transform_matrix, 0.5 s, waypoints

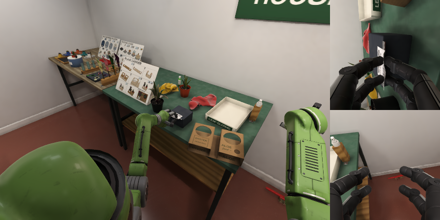R 820 -44 1096, 81 -13 -58, -15 -99 0, 50, tips 18 -33 146, 18 33 146, -18 32 146, -18 -33 147. L 678 516 942, 90 1 -43, -43 -1 -90, 0, tips 19 5 147, 18 -9 147, -18 -9 147, -18 6 147. Base. Head 42 36. Camera 100 61 1528, 60 54 -59, 67 -74 0
right matrix: 0.572 -0.151 0.806 0.820 -0.084 -0.989 -0.126 -0.044 0.816 0.004 -0.578 1.096; gripper: 0.050; thumb: 0.018 -0.033 0.146; index: 0.018 0.033 0.146; middle: -0.018 0.032 0.146; ring: -0.018 -0.033 0.147
left matrix: 0.011 -0.430 0.903 0.678 -1.000 -0.006 0.010 0.516 0.001 -0.903 -0.430 0.942; gripper: 0.000; thumb: 0.019 0.005 0.147; index: 0.018 -0.009 0.147; middle: -0.018 -0.009 0.147; ring: -0.018 0.006 0.147
base: 0.000 0.000 0.000
head: 0.734 0.623

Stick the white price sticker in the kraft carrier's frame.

right matrix: 0.565 0.177 0.806 0.781 0.105 -0.984 0.143 0.028 0.818 0.004 -0.575 1.046; index: 0.018 0.032 0.146; middle: -0.018 0.033 0.146; ring: -0.018 -0.033 0.146
left matrix: 0.011 -0.417 0.909 0.699 -1.000 -0.005 0.009 0.508 0.001 -0.909 -0.417 0.992; thumb: 0.019 -0.029 0.122; index: 0.018 0.035 0.111; middle: -0.018 0.036 0.110; ring: -0.018 -0.038 0.109
